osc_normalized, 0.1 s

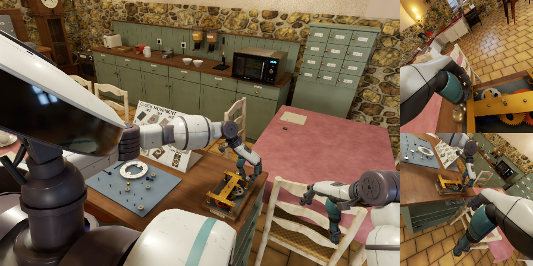R 496 -455 251, 0 -1 -100, 87 50 -1, 119, tips 21 -14 152, 30 130 154, 6 130 155. L 801 -214 100, 1 -4 -100, -4 100 -4, 11, tips 20 -43 153, 34 -76 155, 9 -72 153. Base. Camera -109 -245 837, 83 25 -50, 30 -95 3

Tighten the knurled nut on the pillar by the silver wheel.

[0.000, 0.000, 0.000, 0.000, 0.000, 0.000, -1.00, 0.000, 0.000, 0.000, 0.000, 0.000, 0.000, 0.000, 0.000, 0.000, 0.005, -0.001, 0.001, -0.002, 0.000, -0.175, 1.00, 0.000, 0.000, 0.000, 0.000, 0.000, 0.000, 0.000, 0.000, 0.000, 0.000, 0.000, 0.000]
